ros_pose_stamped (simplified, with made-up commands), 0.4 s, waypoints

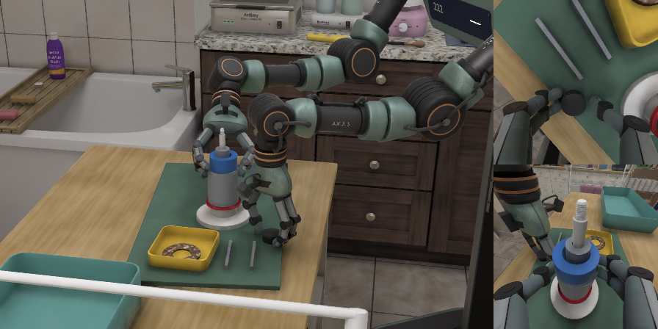R 657 45 115, 30 80 -52, 95 -31 8, 51, tips 0 -35 144, 12 32 145, -12 35 146. L 605 163 27, 0 1 -100, 44 -90 -1, 40, tips 0 29 146, 12 -28 146, -12 -28 147. Base. Camera 1071 1344 757, -30 -85 -42, -94 34 0
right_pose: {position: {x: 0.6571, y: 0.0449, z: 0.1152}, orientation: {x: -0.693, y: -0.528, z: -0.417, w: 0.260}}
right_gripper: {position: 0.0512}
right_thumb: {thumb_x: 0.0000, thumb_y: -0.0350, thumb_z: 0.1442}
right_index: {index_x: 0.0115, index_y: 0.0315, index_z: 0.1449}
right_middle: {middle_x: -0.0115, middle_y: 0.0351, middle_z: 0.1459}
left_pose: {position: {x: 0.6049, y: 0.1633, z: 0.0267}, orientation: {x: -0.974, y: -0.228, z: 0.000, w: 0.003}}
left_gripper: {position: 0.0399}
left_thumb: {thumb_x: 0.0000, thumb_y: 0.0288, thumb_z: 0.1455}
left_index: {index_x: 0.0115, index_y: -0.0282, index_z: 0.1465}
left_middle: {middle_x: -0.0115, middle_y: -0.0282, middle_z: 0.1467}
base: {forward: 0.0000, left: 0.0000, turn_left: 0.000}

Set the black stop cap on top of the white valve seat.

right_pose: {position: {x: 0.6567, y: 0.0471, z: 0.0951}, orientation: {x: -0.701, y: -0.527, z: -0.403, w: 0.263}}
right_gripper: {position: 0.0623}
right_thumb: {thumb_x: 0.0000, thumb_y: -0.0430, thumb_z: 0.1448}
right_index: {index_x: 0.0115, index_y: 0.0404, index_z: 0.1460}
right_middle: {middle_x: -0.0115, middle_y: 0.0432, middle_z: 0.1463}
left_pose: {position: {x: 0.6076, y: 0.1640, z: 0.0245}, orientation: {x: -0.974, y: -0.228, z: -0.003, w: 0.001}}
left_gripper: {position: 0.0121}
left_thumb: {thumb_x: 0.0000, thumb_y: -0.0009, thumb_z: 0.1338}
left_index: {index_x: 0.0115, index_y: -0.0054, index_z: 0.1393}
left_middle: {middle_x: -0.0115, middle_y: -0.0041, middle_z: 0.1391}
base: {forward: 0.0000, left: 0.0001, turn_left: 0.000}
